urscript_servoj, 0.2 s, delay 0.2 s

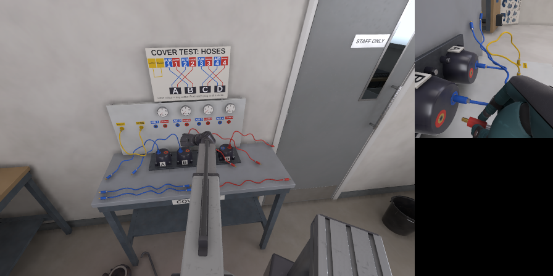R joints 65 84 203 59 -53 -138, 507 -689 1003, 43 -67 -61, 86 51 4, 0, tips 18 39 120, 16 60 122, 6 33 78, -8 29 72, -17 28 68. Torso joints 699. Base. Head -64 35. Camera -9 89 1696, 35 -74 -58, -90 -43 0
servoj([1.1430, 1.4733, 0.203, 1.0368, -0.9188, -2.4148])
rq_move(255)
set_thumb([0.018, 0.039, 0.120])
set_index([0.016, 0.060, 0.122])
set_middle([0.006, 0.033, 0.078])
set_ring([-0.008, 0.029, 0.072])
set_little([-0.017, 0.028, 0.068])
set_torso([0.699])
set_base([0.000, 0.000, 0.0000])
set_head([-1.1230, 0.6149])

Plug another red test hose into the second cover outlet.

servoj([1.1407, 1.4556, 0.211, 1.0344, -0.9167, -2.4924])
set_thumb([0.019, 0.065, 0.105])
set_index([0.022, 0.031, 0.109])
set_ring([-0.008, 0.029, 0.070])
set_little([-0.015, 0.029, 0.069])
set_base([0.000, 0.000, -0.0001])
